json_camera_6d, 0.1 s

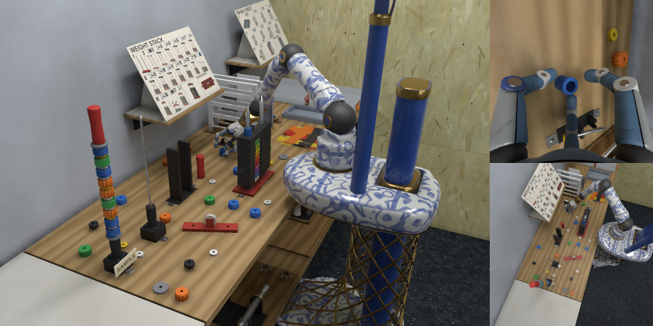R -102 -62 2112, -63 70 32, -44 -67 59, 47, tips 0 -32 147, 26 15 146, -28 17 147. Base. Camera 955, 0 -89 -46
{"arm": {"position": [-0.102, -0.062, 2.112], "rotation": [-0.633, -0.230, -0.739, -0.444, -0.674, 0.590], "gripper": 0.047, "thumb": [0.000, -0.032, 0.147], "index": [0.026, 0.015, 0.146], "middle": [-0.028, 0.017, 0.147]}, "base": [0.000, 0.000, 0.000]}

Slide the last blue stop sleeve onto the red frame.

{"arm": {"position": [-0.102, -0.062, 2.112], "rotation": [-0.633, -0.230, -0.739, -0.444, -0.674, 0.590], "gripper": 0.050, "thumb": [0.000, -0.033, 0.147], "index": [0.028, 0.016, 0.147], "middle": [-0.028, 0.017, 0.147]}, "base": [0.000, 0.000, 0.000]}
